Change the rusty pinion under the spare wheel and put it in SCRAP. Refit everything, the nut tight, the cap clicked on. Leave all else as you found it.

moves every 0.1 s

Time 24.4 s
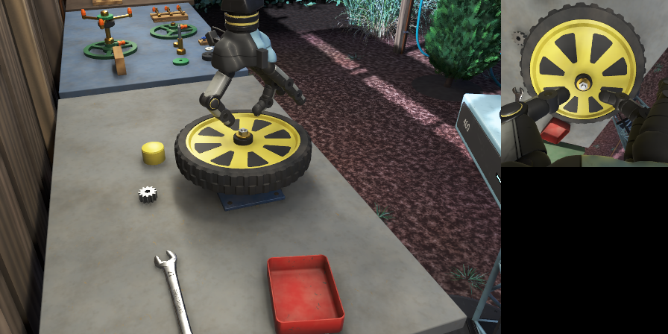C533 R494599449500600500574500567045t500465660i530625657m500533661r470625657e573454414

R500515500500486500500t500504498m500490499
R500515499500494500500t500503500m500494499
R500513500t500503501m500496500
Rt500503501
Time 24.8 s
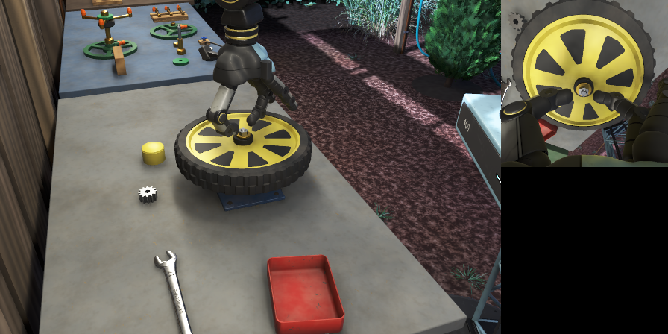C533 R494605449500600500564500577032t500469657i530625657m500524660r470625657e569456415

Rt500504501
Rt500504500m500499499
R500500500t500505499i500496503m500495498r500496503
Rt500502500i500501500m500500499r500500501
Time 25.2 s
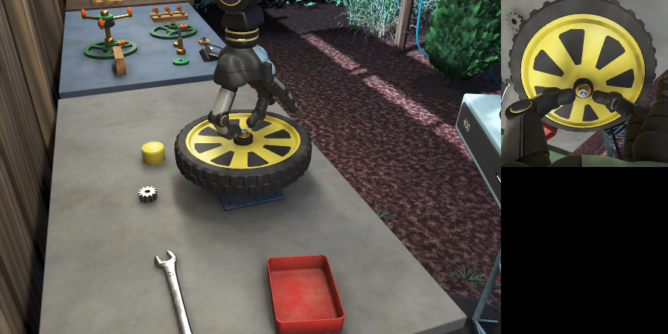C533 R494606449500600500564500577026t500473657i530624657m500523659r470624657e569456415

Rt500501500i500499501m500497499r500499501
Rt500500501i500502499m500502501r500502498
Rm500502501
Rr500501499
hold
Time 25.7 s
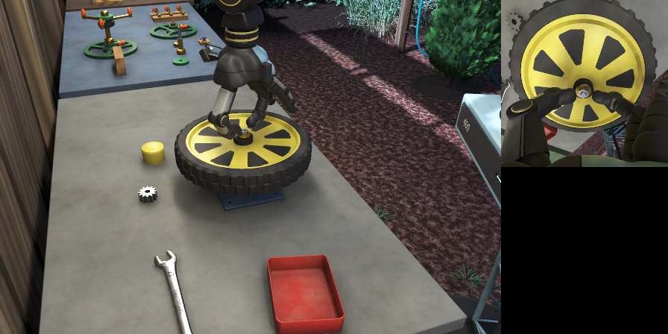C533 R494606449500600500564500576026t500474658i530625657m500523660r470625657e569456415

hold
Rt500504500m500497500
R500500500500498500500t500506500m500495500
hold
R500500500500497500500t500504500m500495500
Rt500503500m500495500
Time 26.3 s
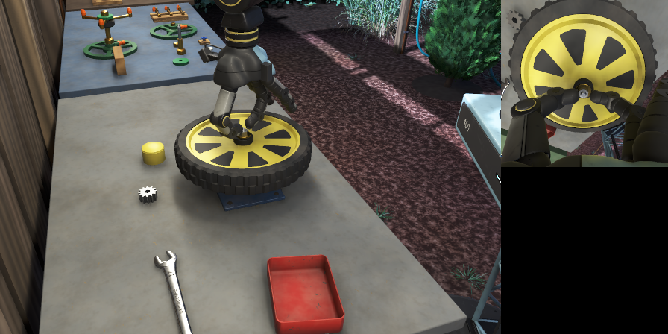C533 R494606449500600500562500578016t500480658i530625657m500519660r470624657e569456415

R500500500500497500500t500503500m500495500
Rt500503499m500495500
R501500500500497500500t500499499m500495500
Rt500500499m500499500
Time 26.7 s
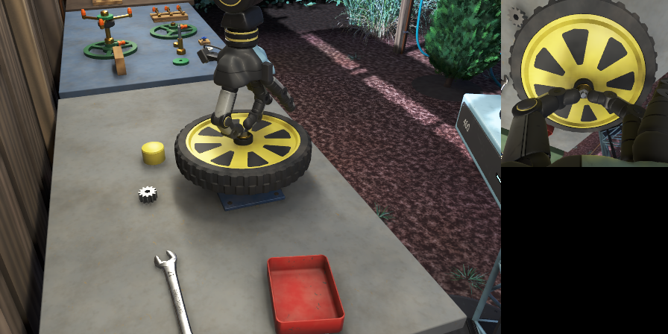C533 R494606449500600500560500580010t500481658i530625657m500514660r470624657e569456415

R500500500500496500500t500502498i500499501m500497497r500498502
R500500500500487500500t500505498i500495505m500494496r500494505
R500500500500475500500t500506497i500491508m500492495r500493506
R500500501500463500500i500491507r500492506
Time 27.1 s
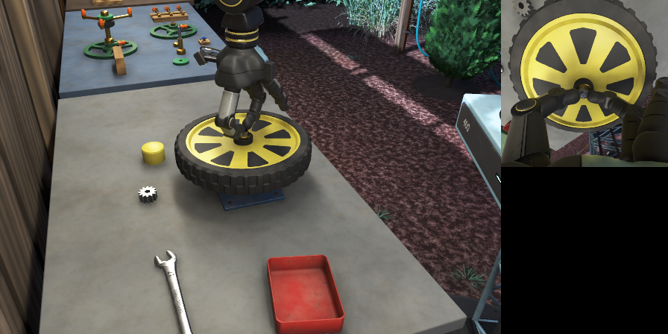C533 R494606449500600500544500590010t500481658i530621661m500514660r470620661e569455417

R499500501499455500500i500492506r500492506
R499500500499451500500i500492506r500492506
R499500500499450500500i500492505m500491496r500492505
R499500500500450500500i500492505r500492505
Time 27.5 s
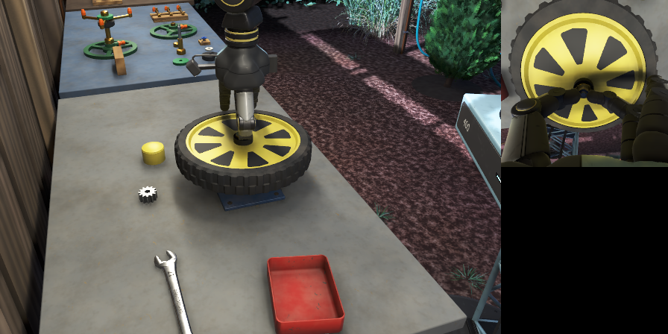C533 R494606450500600500479500598009t500481658i530611668m500514660r470611667e570454424

R499500499500450500500i500494504r500492505
R499501499500450500500i500493504r500492505
R499501499499450500500r500492505
R500501499499450500500i500496502r500491504
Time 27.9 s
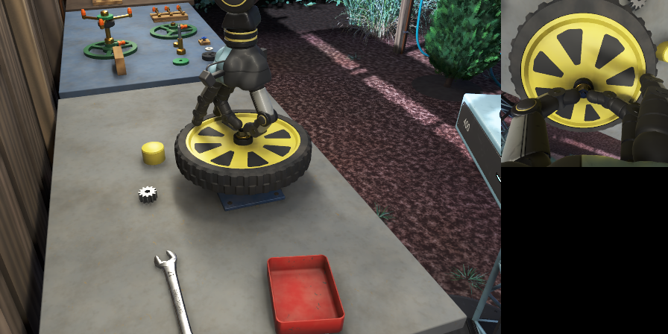C533 R493605449500600500420500560009t500481658i530602673m500514660r470602673e571454431

R500501499499450500500i500497501
R500501498500450500500i500497501
R500501498500450500500
R500501498500450499500i500496502r500499501
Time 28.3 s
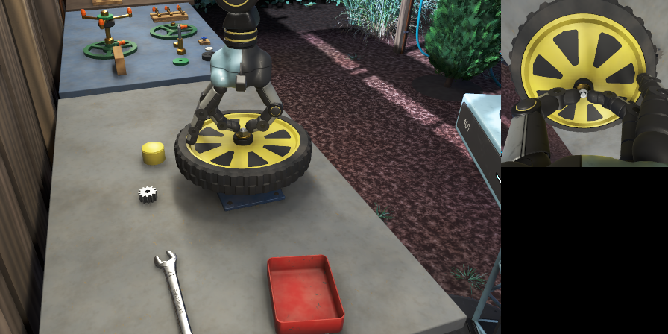C533 R493605449500600500400500494009t500481658i530598675m500514660r470595676e572454437

R501501498499450499500
R501501498499450500500
R501501499499450500500
R501501499500449500500
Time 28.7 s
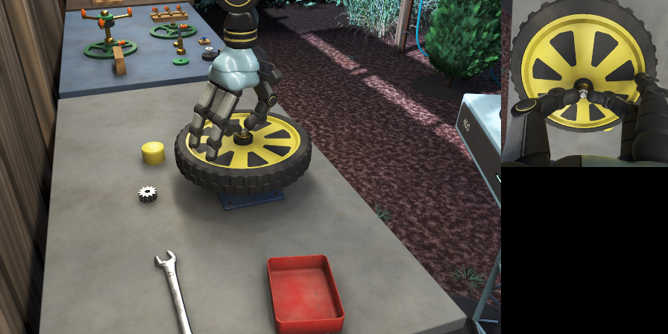C533 R493605449500600500429500430009t500481658i530595676m500514660r470594676e573454443

R501501499500450500500
R502501499499450500500
R501501499499450500500
R501501499500450500500
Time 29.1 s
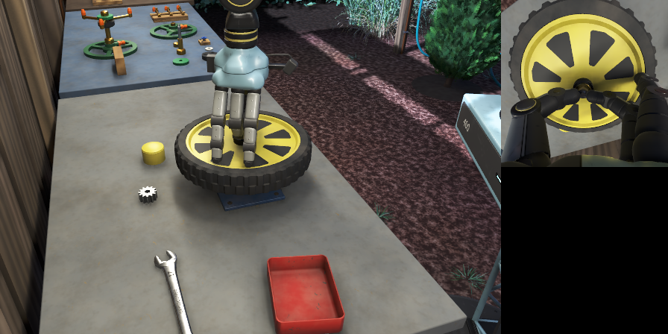C533 R494605449500600500492500400009t500481658i530595676m500513660r470594677e574455450

R501502499500450500500
R501502499500450500500
R501501500499450500500
R501501500499450500500
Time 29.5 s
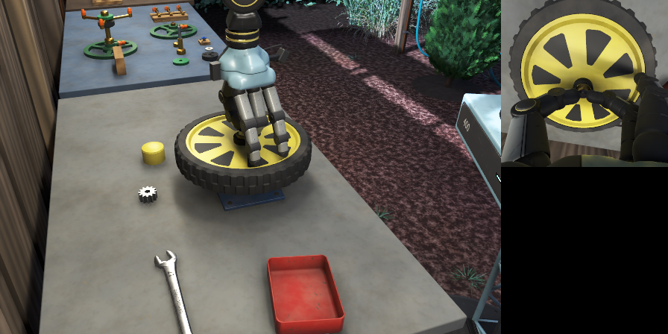C533 R494605449500600500559501419009t500480658i530595676m500513660r470594677e576456457

R500502500499464500500
R500502499500483500500
hold
hold
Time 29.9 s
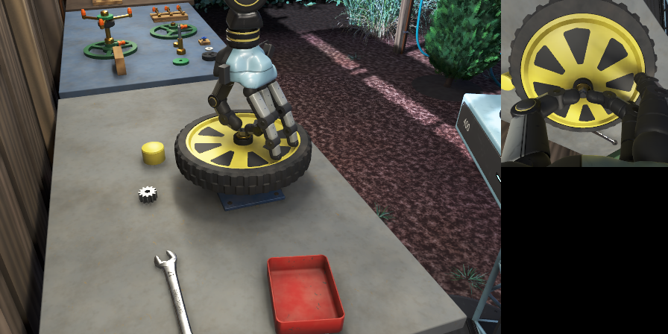C533 R494605449499600500582501443009t500480658i530595676m500513660r470594677e576456461

R500501499500503499500t500504499m500495497
R500500499500504499500t500501500m500499500
R500499499500504500500t500499500m500501500
R500499499500504500500
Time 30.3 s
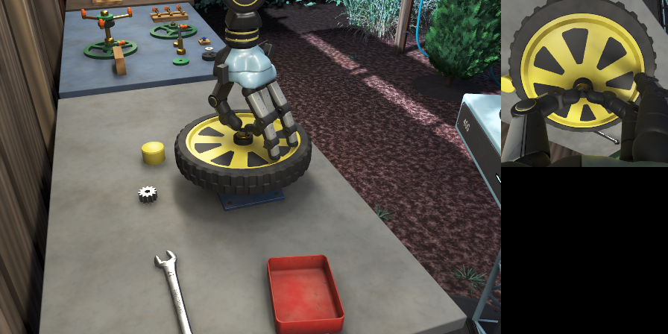C533 R494605449500600500580500440010t500480658i530595676m500513660r470594677e576456461

R500499500500505500500t500498500m500502500
R500499500500506500500m500502500
R501499501500514500500t500496500i500508496m500506500r500509496
R501499500500525500500t500495500i500517491m500508500r500517491
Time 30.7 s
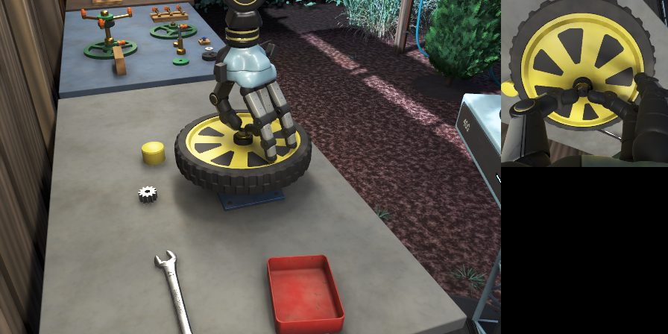C533 R494605449500600500573500432014t500478658i530596676m500516660r470596676e576456459

R500500500500537500500t500497500i500517490r500517491
R500500500500545500500i500515490m500504500r500516489
R500500501500550500500i500510492r500513491
R500501501501551499500i500512491r500510492
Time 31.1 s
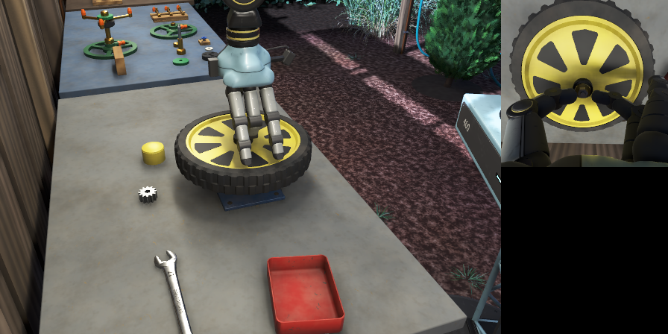C533 R494605449500600500522500403024t500475658i530615664m500522660r470616664e576455453

R500501500501550499500i500509493r500509493
R500500500501550500500
R500500500500550500500
R500500501500551500500
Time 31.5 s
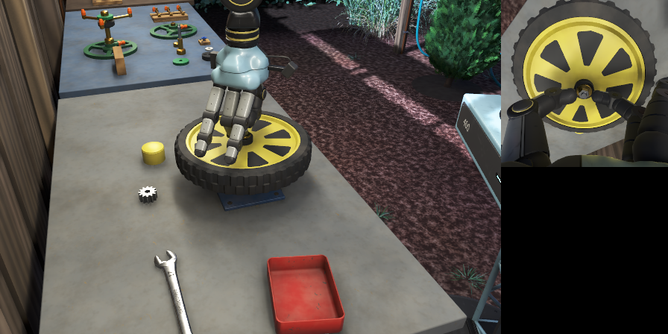C533 R494605449500600500453500412024t500475658i530624658m500522660r470624658e574454446

R500501501500551500500i500501499r500501499
R500500500501550500500
R501500500501550500500
R500500500501550500500r500502498
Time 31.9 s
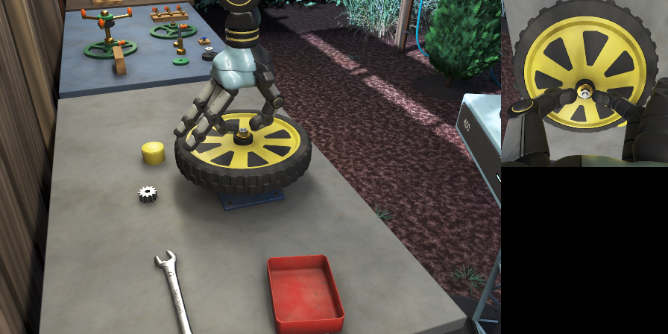C533 R494605449500600500406500465024t500475658i530623658m500522660r470623659e573453440

R500500500500550500500
R500500500500550500500
R500501501500550500500
R500501500501550500500
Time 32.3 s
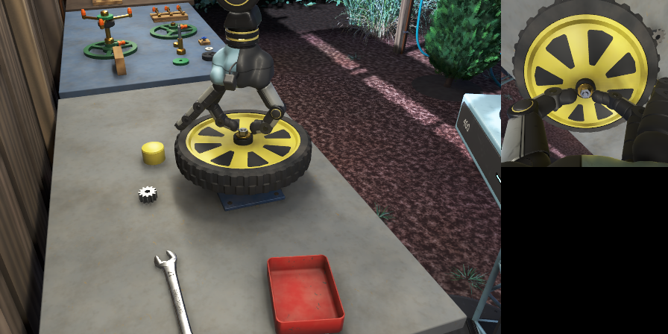C533 R494605449500600500406500535024t500475658i530623658m500522660r470623659e572453434

R500500500501551500500
R500500500501551500500
R500500501500550500500
R500500500500550500500
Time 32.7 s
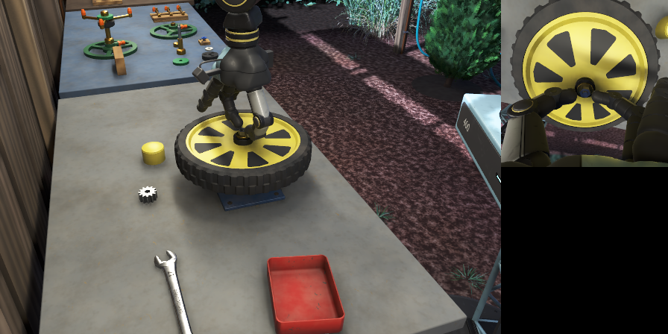C533 R494606449500600500452500588024t500475658i530623658m500522660r470623659e571454427

R500500500501550500500
R500500500501550500500
R500500500501550501500
R500500501500551501500
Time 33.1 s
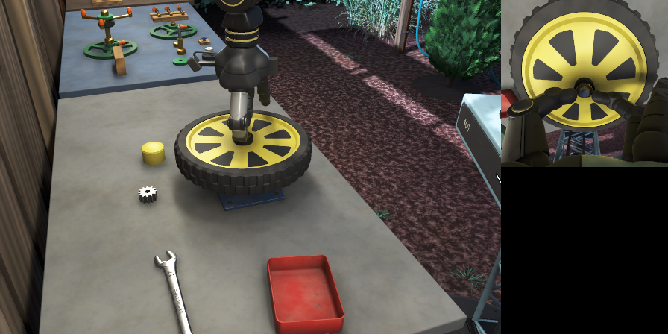C533 R494606449500600500522500598024t500475658i530623658m500522660r470623659e570455421

R501500500500550500500
R500501500500550500500
R500501500501550500500
R500500500501541500500
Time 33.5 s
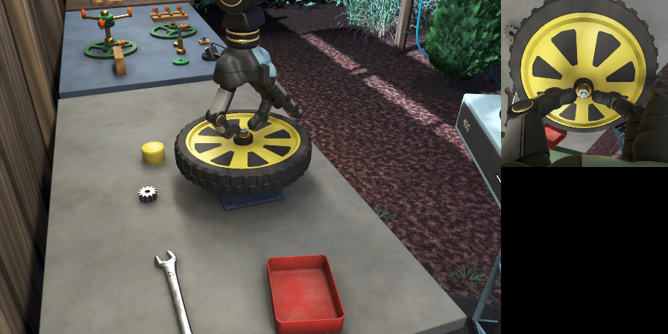C533 R494606449500600500581500559024t500475658i530623658m500522660r470623659e568456413

R500500501501523500500
R500500501
hold
hold
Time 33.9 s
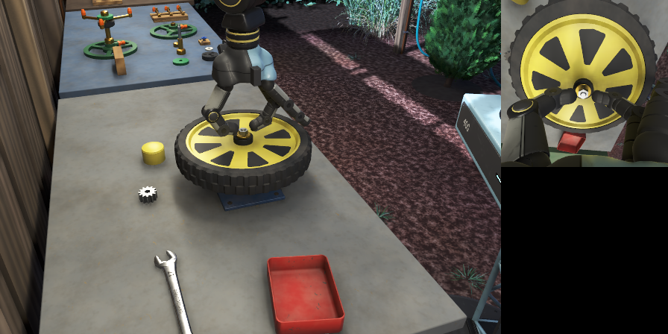C533 R494606449500600500591500541024t500475658i530623658m500522660r470623659e568457410

R500500500500498500500t500503500m500497500r500502498
Rt500505500m500495500
R500500500500498500500
R500500500500497500500t500504500m500495500
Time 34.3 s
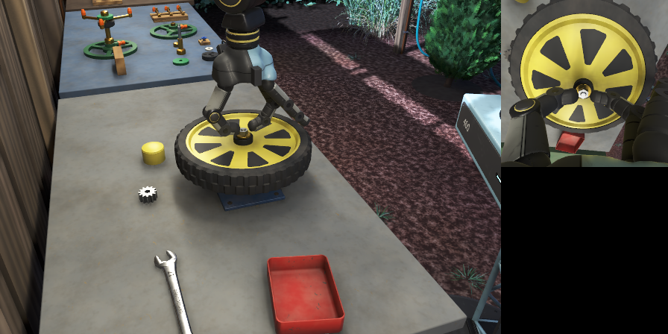C533 R494606449500600500590500543017t500479658i530623658m500519660r470622660e568457411

R500500500500497500500t500503500m500495500
R500500500500497500500t500503500m500495500
Rt500498499m500495500
R500500500500498500500t500500499m500499499
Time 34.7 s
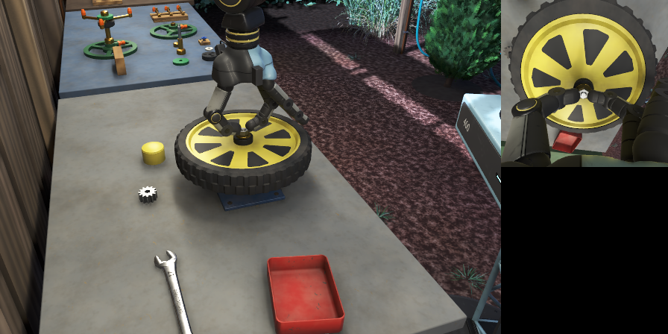C533 R494606449500600500588500547011t500480659i530623658m500515661r470622660e568457411

R500500500500497500500t500502498i500499500m500496497r500501499
R500500500500495500500i500497503m500496497r500498501
R500500500499487500500t500504499i500496504m500495498r500497503
R500500500499476500500i500497502r500497502
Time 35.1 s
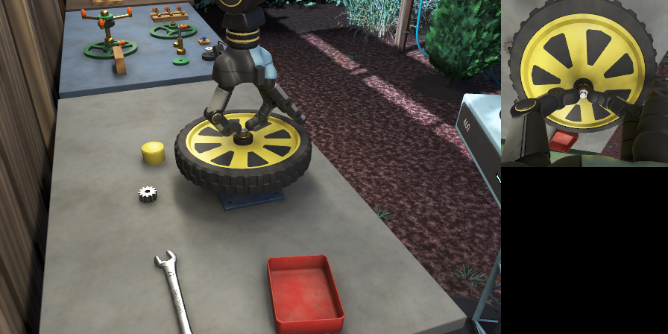C533 R494606449500600500584500555010t500480658i530620662m500514660r470618663e568456412

R499500501500463500500t500504498i500496503m500494497r500498502
R499500501500455500500t500505498i500496503m500493497r500496503
R499501501500451499500i500498502m500492496r500492506
R499501500500450499500i500498501m500491496
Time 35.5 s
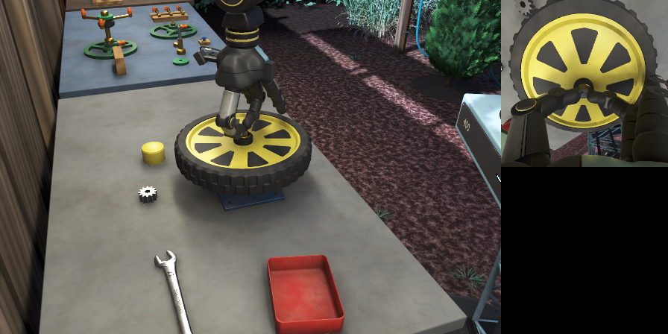C533 R494606449500600500539500592010t500481658i530611668m500514660r470614666e569455419

R499501500500449500500t500506497i500498501r500494504
R499501500499449500500
R500501500499450500500i500494504r500497502
R500501500499450499500i500493504r500496502
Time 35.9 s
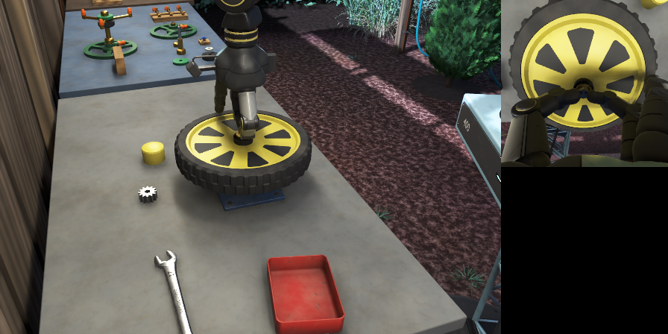C533 R494605449500600500469500595010t500481658i530609669m500514660r470608670e571454426

R500501500499450500500
R500501499499449500500
R500501499500449500500i500496502r500496502
R500501499500450500500i500496502r500495502
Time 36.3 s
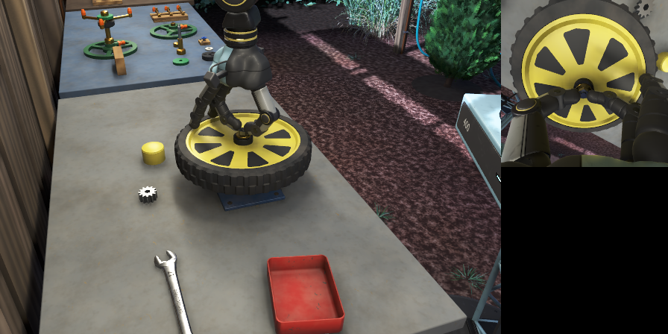C533 R493605449500600500414500551010t500481658i530602673m500514660r470603672e572454433

R500501499500450500500
R500501499499450500500i500497501r500495502
R500501499499450499500i500497501r500495502
R500501499499450499500
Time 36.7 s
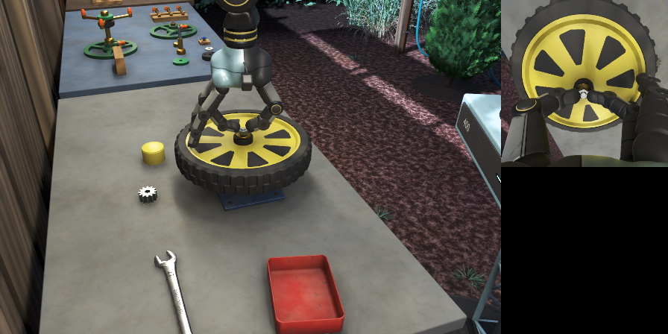C533 R493605449500600500402500482010t500481658i530598675m500514660r470597675e573454439

R501501499500449500500i500497501
R501501499500449500500
R501501499499450500500
R501501499499450500500
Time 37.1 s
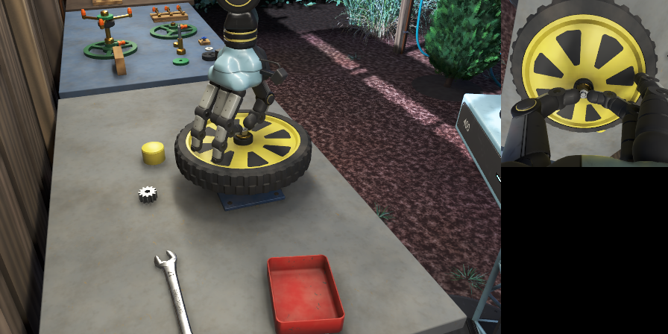C533 R494605449500600500437500422009t500481658i530595676m500514660r470595676e574454445

R501501499499450500500
R501501499500450500500
R501501499500450500500
R501501499499449500500
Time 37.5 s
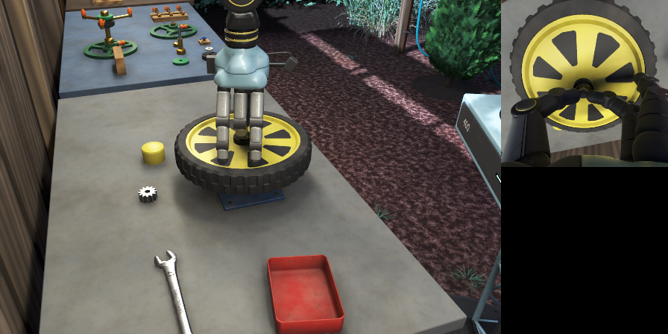C533 R494605449500600501504501400009t500481658i530595676m500514660r470595676e575455452

R501501500499449500500
R501501500499450500500
R501501500500450500500
R500501500500458500500
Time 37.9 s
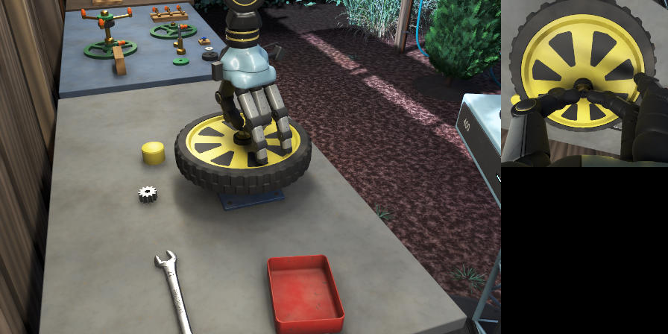C533 R494605449500600500568500427009t500481658i530595676m500513660r470595676e576456459

R500501499500477500500
hold
R500501499
hold
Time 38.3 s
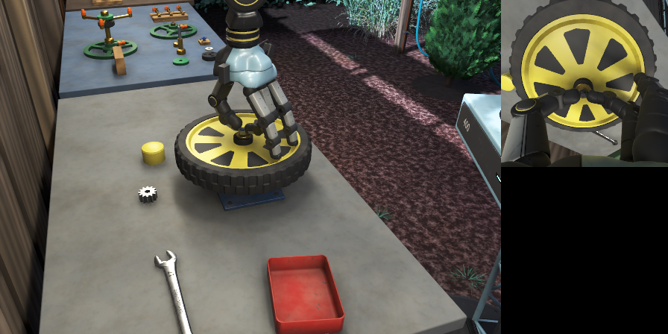C533 R494605449500600500582500443009t500481658i530595676m500513660r470595676e576457462

Rt500505498m500493497
R500500499500502500500t500502499m500497499
R500499499500503500500t500499500m500501500
R500499499500504500500
R500498500500505500500t500499500m500502500
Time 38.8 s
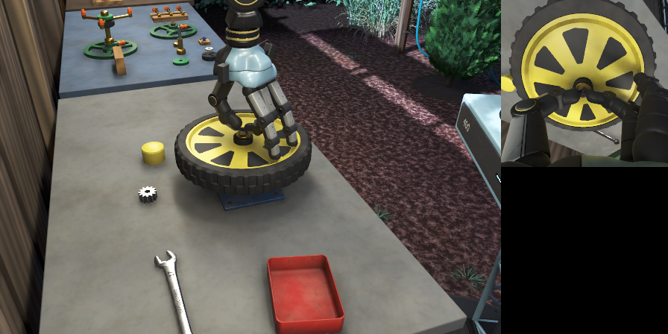C533 R494605449500600500580501440010t500480658i530595676m500514660r470595676e577456461

R500498500500505500500t500498500m500502500
R500499500500505500500t500497500i500507497m500505500r500507497
R500500500500513499500t500494500i500518490m500507500r500516491
R500500500500523499500t500496500i500520489r500517491
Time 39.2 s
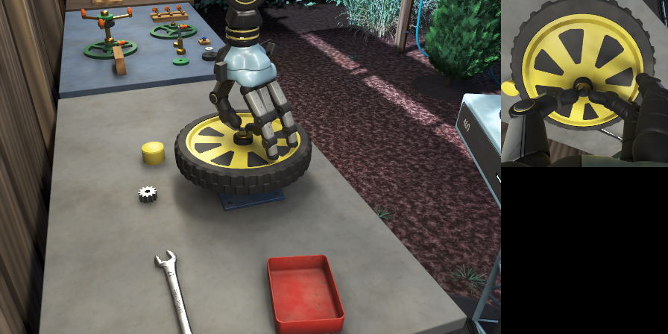C533 R494604449500600500574500432017t500477658i530601673m500518660r470601673e577456460

R500500500500536500500t500498500i500518488m500504500r500516490
R500500500500545500500i500514489m500502500r500514490
R501500500500549500500i500510492r500512491
R500500500501550500500r500509493
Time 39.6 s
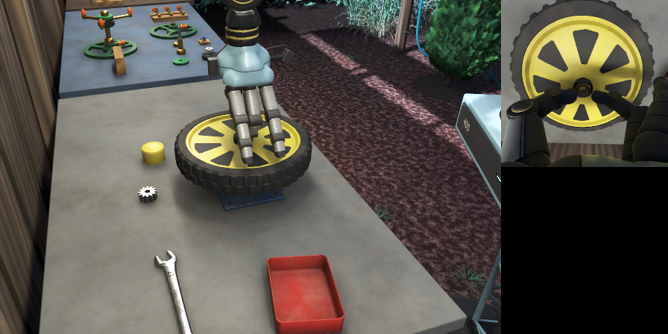C533 R494604449500600500524500403023t500475658i530621660m500522660r470619661e576455454

R500500501501551500500r500505496
R500500500500551500500i500501499
R500500501500550500500
R501500501500550499500
